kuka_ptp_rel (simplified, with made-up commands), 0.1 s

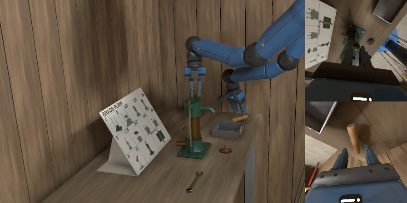R joints 18 18 60 -19 -84 109, 462 -417 847, -20 -28 -94, 82 -57 0, 52. L joints -27 41 60 0 -101 130, 603 -46 1043, 0 0 -100, -97 -24 0, 22. Torso joints 830. Base. Camera 141 1584 1497, 37 -89 -27, -93 -37 -6

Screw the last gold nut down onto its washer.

L: GRIP(9.9)
